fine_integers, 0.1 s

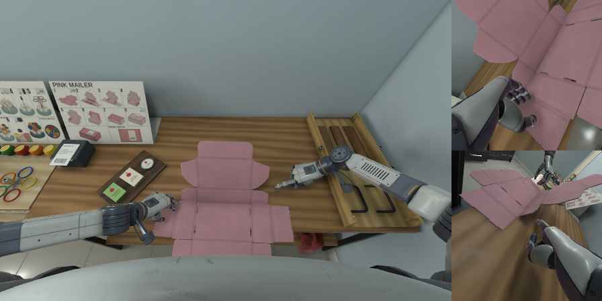R 447 -296 806, -1 8 -100, -6 99 8, 0, tips 26 83 87, 27 143 97, 6 40 64, -10 38 58, -21 38 54. L 330 221 822, -2 -2 -100, -81 59 1, 35, tips 15 -22 124, 21 -72 126, 4 -72 125, -12 -73 122, -28 -74 109. Base. Head 0 54. Camera 122 0 1525, 58 0 -81, 0 -100 0
44720,-29597,80600,994,-31349,-1242,0,2649,8333,8730,2700,14342,9665,554,4041,6390,-1000,3755,5838,-2117,3783,5441,33049,22142,82241,14164,-27719,115,3500,1497,-2187,12434,2093,-7165,12565,377,-7210,12525,-1209,-7271,12204,-2756,-7430,10941,0,0,0,-14,9506

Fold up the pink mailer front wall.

44227,-29895,80597,789,-31360,-1242,0,2730,8317,8736,2722,14321,9729,556,4019,6464,-1032,3796,5874,-2052,3763,5456,33052,21644,82287,13799,-27901,108,3545,1535,-2143,12453,2090,-7183,12530,381,-7243,12520,-1212,-7252,12200,-2751,-7469,10928,0,-1,-2,-41,9499
